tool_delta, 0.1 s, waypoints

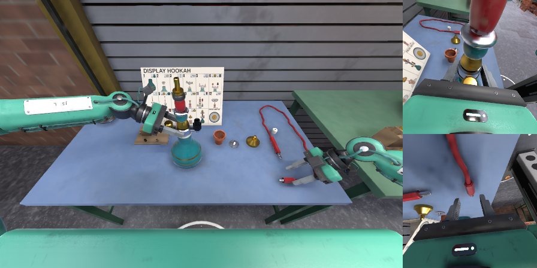R 355 493 229, -58 82 0, 0 0 -100, 48. L -74 355 351, 90 44 -6, -6 0 -100, 53. Base. Head 0 48. Camera 542, 0 74 67, 100 0 0

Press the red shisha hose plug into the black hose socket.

R513503519500500500500 L493499504501498500490 B500500500
